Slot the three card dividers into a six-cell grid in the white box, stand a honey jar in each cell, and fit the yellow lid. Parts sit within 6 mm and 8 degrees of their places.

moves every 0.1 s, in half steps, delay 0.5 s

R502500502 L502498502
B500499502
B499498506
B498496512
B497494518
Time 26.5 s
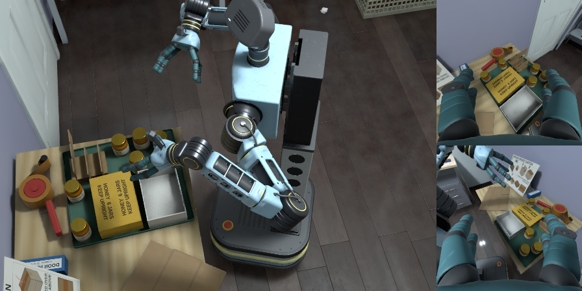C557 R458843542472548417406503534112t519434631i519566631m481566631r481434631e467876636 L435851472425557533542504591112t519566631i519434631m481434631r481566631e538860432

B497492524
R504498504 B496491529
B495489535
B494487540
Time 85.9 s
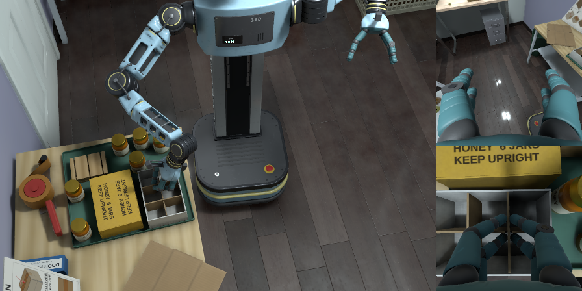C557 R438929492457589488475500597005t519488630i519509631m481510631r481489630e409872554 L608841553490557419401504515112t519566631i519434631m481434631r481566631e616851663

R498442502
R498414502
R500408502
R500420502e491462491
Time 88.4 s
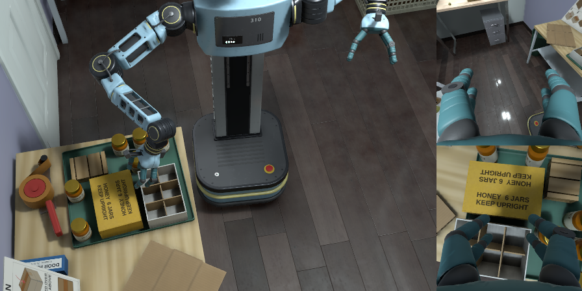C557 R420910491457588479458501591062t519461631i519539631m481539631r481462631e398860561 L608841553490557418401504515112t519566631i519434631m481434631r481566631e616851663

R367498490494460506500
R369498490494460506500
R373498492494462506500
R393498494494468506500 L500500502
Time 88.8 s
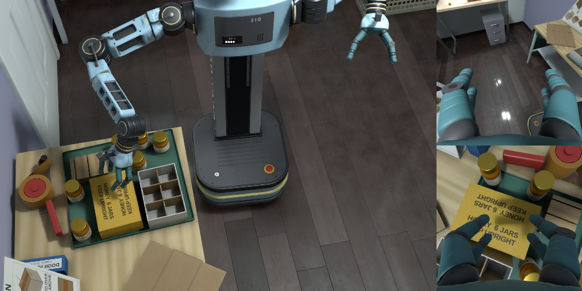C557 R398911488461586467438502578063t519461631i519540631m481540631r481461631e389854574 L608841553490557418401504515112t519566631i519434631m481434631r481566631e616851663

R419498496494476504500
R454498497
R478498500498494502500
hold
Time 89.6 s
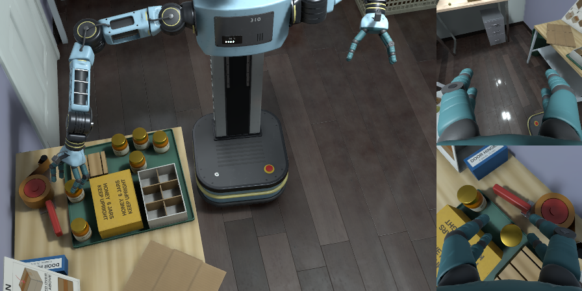C557 R364911485471582451414500551063t519461631i519540631m481540631r481461631e384847586 L607841553490557418401504515112t519566631i519434631m481434631r481566631e616851663

R502498500
R504498500
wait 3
R500510502
R498522504
R498534504
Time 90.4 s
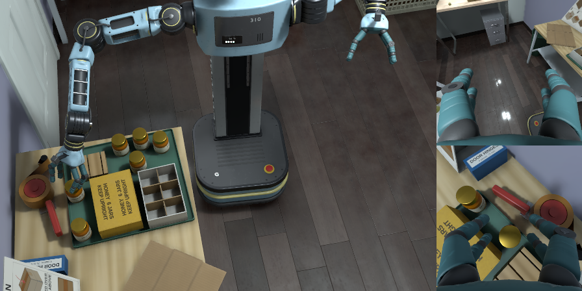C557 R364911485471582451414500551063t519461631i519540631m481540631r481461631e384847586 L608841553490557418401504515112t519566631i519434631m481434631r481566631e616851663

R498538504498498500500
R500536502
R500530502
R500520502500500500500
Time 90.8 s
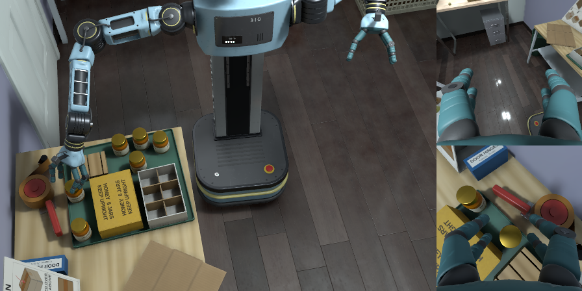C557 R364911485471582451414500551063t519461631i519540631m481540631r481461631e384847586 L608841553490557418401504515112t519566631i519434631m481434631r481566631e616851663

hold
hold
hold
hold
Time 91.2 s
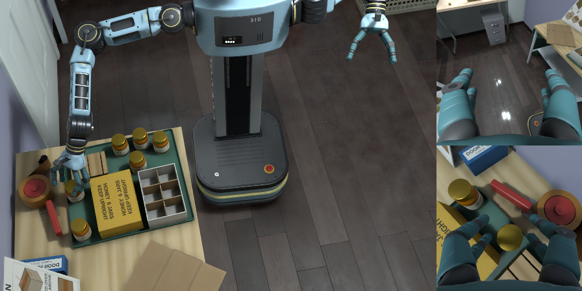C557 R364918485471582450413500550063t519461631i519540631m481540631r481461631e384849585 L608841553490557418401504515112t519566631i519434631m481434631r481566631e616851663

Rt500512500i500488500m500488500r500512500
R500500502
R500502502t500512500i500488500m500488500r500512500
Ri500495500m500495500r500505500
Rt500504500i500495500m500501500r500499500
R500498500t500502499i500496499m500494499r500506499
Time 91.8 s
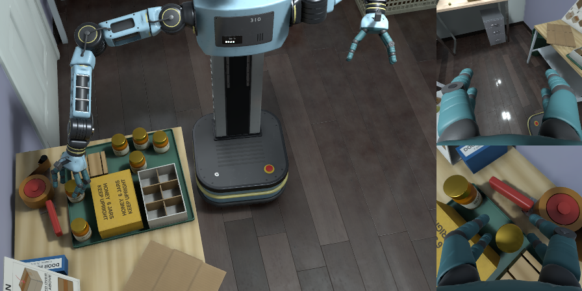C557 R363920485471582450413500550063t519461631i519540631m481540631r481461631e384849585 L608841553490557418401504515112t519566631i519434631m481434631r481566631e616851663

R500498500t500505498i500490497m500488497r500512497
R500494500t500509497i500485496m500481496r500518496
R500476502i500487496m500482496r500518496
R502452502i500492498
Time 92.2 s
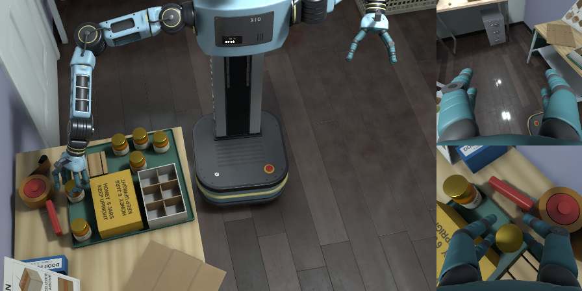C557 R363920485471582450413500550038t519474631i519528631m481531631r481469631e384849585 L608841553490557418401504515112t519566631i519434631m481434631r481566631e616851663

R502416502t500493502i500510503m500494500r500506500
R504390500m500493500r500507500
R518380497500494500500m500492500r500509500
R539386491500488500500m500490499r500510499
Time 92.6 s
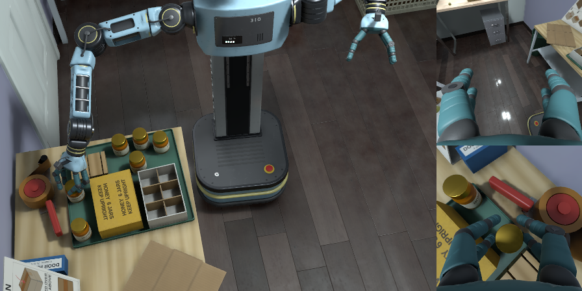C557 R363920485471582450413500550019t519481629i519517629m481530631r481470631e384850585 L608841553490557419401504515112t519566631i519434631m481434631r481566631e616851663

R573420482500478500500m500489499r500511499
R602458474500470500500m500488498r500512498
R622484467500464500500m500486497r500513497
R630498464500460500500m500485497r500514497
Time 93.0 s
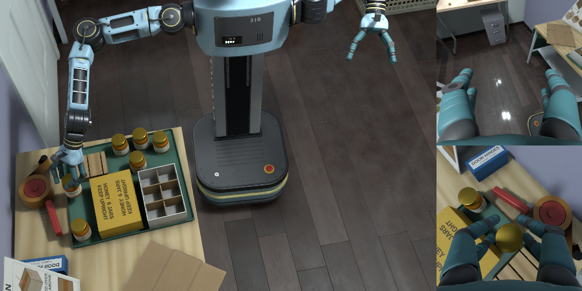C557 R364907485471582450413500550028t519477630i519521630m481530632r481469632e384847587 L607841553490557419401504515112t519566631i519434631m481434631r481566631e616851663

R632502464500460500500m500484496r500515497
R632504466500460498500m500483496r500516496
R632502466500460498500m500482495r500517496e516518451
R632502464500458500500m500482495r500518495e520518448
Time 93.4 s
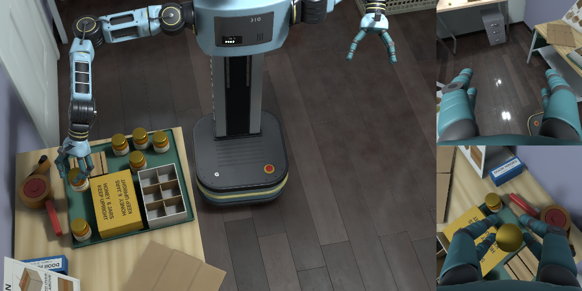C557 R376895482478582447408500539032t519476631i519524631m481530632r481470632e383845587 L607841553490557418401504515112t519566631i519434631m481434631r481566631e616851663

R632500464500458500500m500481494r500519495
R632502464500458500500m500480494r500520494
R630502466500460498500m500479494r500521494
R624502469500462498500m500478494r500522494
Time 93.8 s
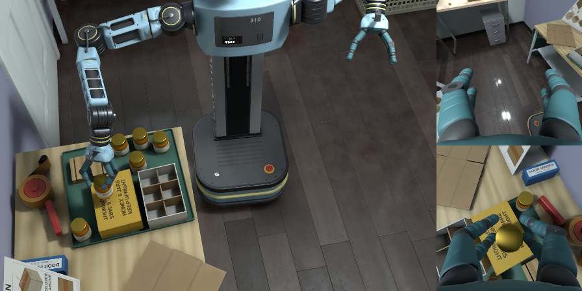C557 R397895475490582444401500517032t519476631i519524631m481530632r481470632e385848582 L608841553490557419401504515112t519566631i519434631m481434631r481566631e616851663

R604500474500468498500m500477493r500523493
R581500480498476500500m500476493r500524493
R547498488498486500500m500475492r500525492
R524498496r500526492
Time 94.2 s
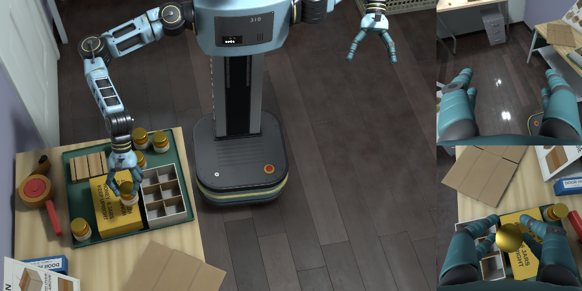C557 R419896469503582443400500494032t519476631i519524631m481530632r481470632e389852573 L608841553490557419401504515112t519566631i519434631m481434631r481566631e616850663

Rm500474491r500527491
Rm500473491
Rm500472490r500528490
Rm500471490r500529490
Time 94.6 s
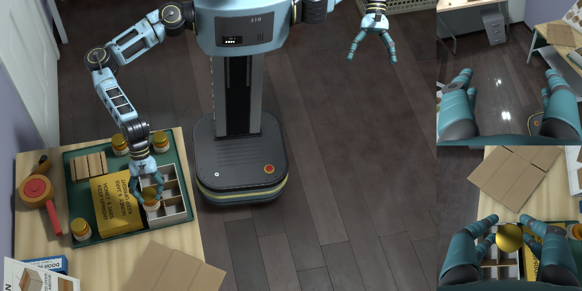C557 R436897464513582445403500476032t519476631i519524631m481529632r481470632e394855564 L608841553490557419401504515112t519566631i519434631m481434631r481566631e616851663

Rm500470490r500530489
Rm500469489r500531488
R498510504
R496528506m500468488r500532487
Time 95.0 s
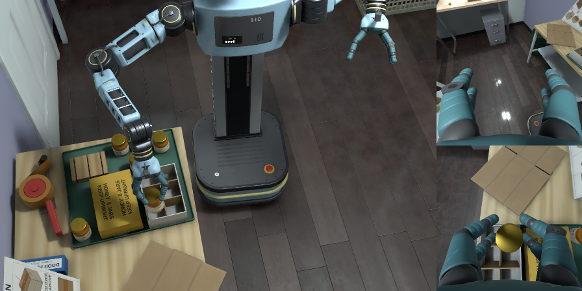C557 R438897464514582444403500475032t519476631i519524631m481529632r481470632e395856562 L608841553490557418401504515112t519566631i519434631m481434631r481566631e616851663

R494548506m500467488r500533487
R496558506m500466487r500534487
R496562504500498500500m500465487r500534486
R500562504m500465486r500535486
R500560504m500464485r500536485
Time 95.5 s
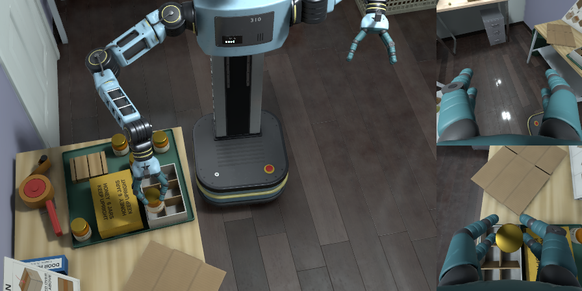C557 R438897464514582444403500475032t519476631i519524631m481529632r481471632e395856563 L608841553490557419401504515112t519566631i519434631m481434631r481566631e616851663

R500554504500500500500m500463485
R500544504r500537484
R500532502m500462484r500538484
R500520502m500461483r500538483
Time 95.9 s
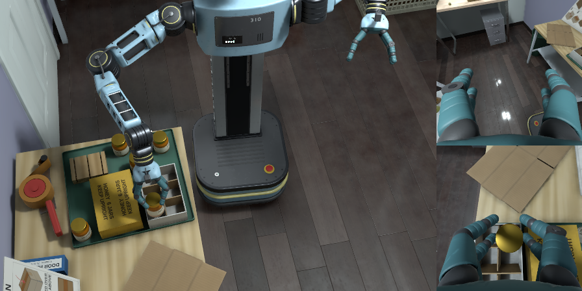C557 R437906464514582445403500475032t519476631i519524631m481529632r481471632e395858563 L608841553490557419401504515112t519566631i519434631m481434631r481566631e616851663

R500510502m500460483r500539483
Rm500460482r500540482
Rm500459482
Rm500458481r500541482
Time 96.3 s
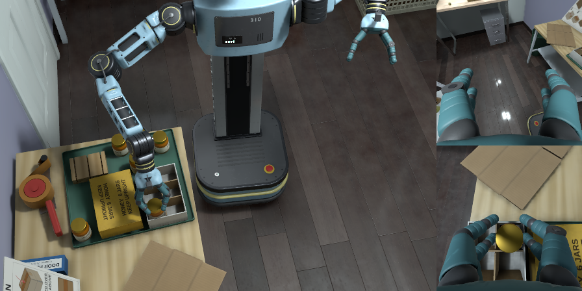C557 R437916464515582445403500474032t519476631i519524631m481529632r481471632e396861563 L608841553490557419401504515112t519566631i519434631m481434631r481566631e616851663

hold
Rr500542481
hold
R498500502
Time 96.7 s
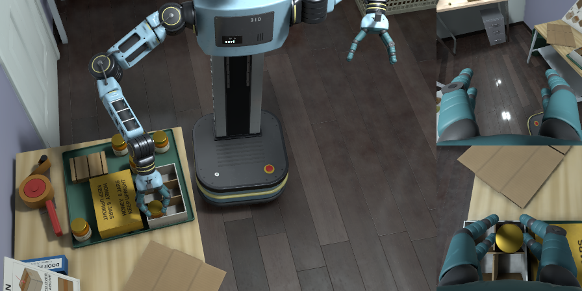C557 R437919464515582445403500474032t519476631i519524631m481529632r481471632e397862563 L608841553490557418401504515112t519566631i519434631m481434631r481566631e616851663

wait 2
Rt500490501i500510500m500466486r500534486
Rt500484500i500516500m500472489r500528489
Ri500514500m500474490r500526490
Rm500476491r500524491
Rm500477492r500522492
Rm500479493r500521493
Rm500481493r500519493
Rm500483494r500517494
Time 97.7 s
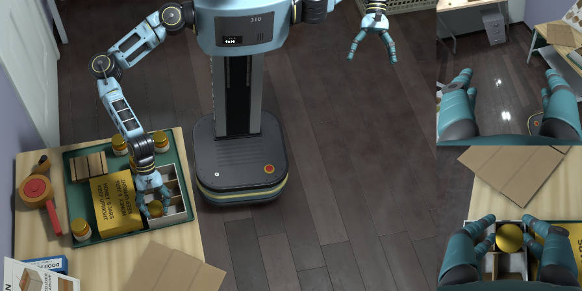C557 R437919464515582445403500474047t519468631i519531631m481529632r481471632e397862563 L608841553490557418401504515112t519566631i519434631m481434631r481566631e616851663

Rm500485495r500516495
Rm500487496r500514496
Rm500488497r500512497
Rm500490498r500510498
Rm500492499r500509499
Rm500493499r500507499
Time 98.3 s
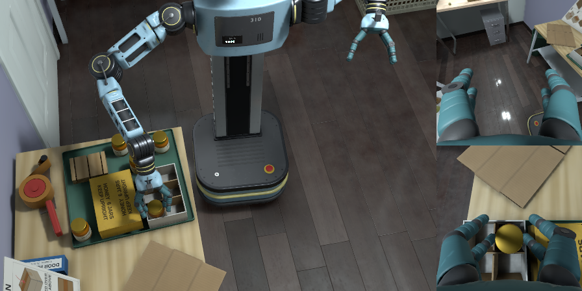C557 R437919464515582445403500474063t519460631i519539631m481530630r481470630e397862563 L608841553490557419401504515112t519566631i519434631m481434631r481566631e616851663

Rm500495500r500505500
Rm500496500r500503500
Rm500498500r500501500
Rm500499500r500499500
Rm500501500r500498500
R500498502m500502500r500497500
Rm500504501r500495501
Rm500506501r500494501
Rm500506500r500494500
Rm500505500r500496500
R500494502
R500476502
